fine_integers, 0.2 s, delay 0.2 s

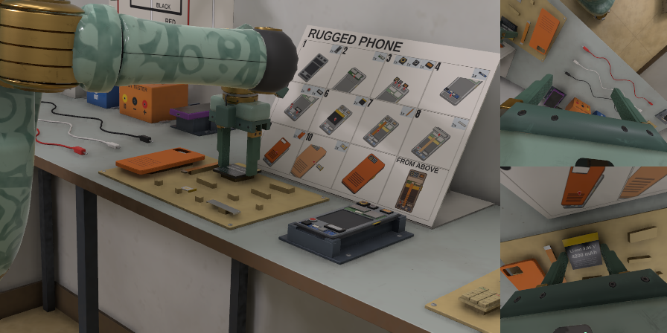R 583 -87 24, 0 1 -100, 1 -100 -1, 62. L 486 241 307, 0 -1 -100, -40 92 -1, 110. Camera -375 -1072 429, 68 68 -29, 71 -70 4
58335,-8683,2368,-31364,-146,-7,6168,48557,24149,30728,-6422,30738,-92,11000

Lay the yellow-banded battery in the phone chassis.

58278,-8715,2890,-31365,-142,-6,5415,48552,24133,30732,-6419,30739,-92,11000
